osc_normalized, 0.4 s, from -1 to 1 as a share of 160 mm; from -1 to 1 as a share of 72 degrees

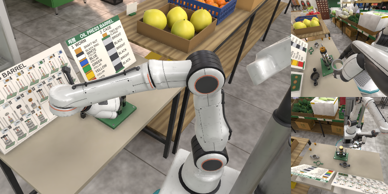R 510 -13 213, 38 -43 -82, -76 -65 -1, 32, tips 20 28 176, 21 100 178, 9 64 89, -15 61 80, -31 59 72. Base. Camera 73 635 959, 27 -69 -67, -91 -41 6

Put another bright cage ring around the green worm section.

[-0.036, -0.488, 0.190, 0.003, 0.001, -0.222, 0.75, 0.000, 0.000, 0.000, 0.000, 0.000, 0.000, 0.000, 0.000, 0.000, 0.000, 0.000, 0.000, 0.000, 0.000, 0.000, 0.000, 0.000, 0.000]
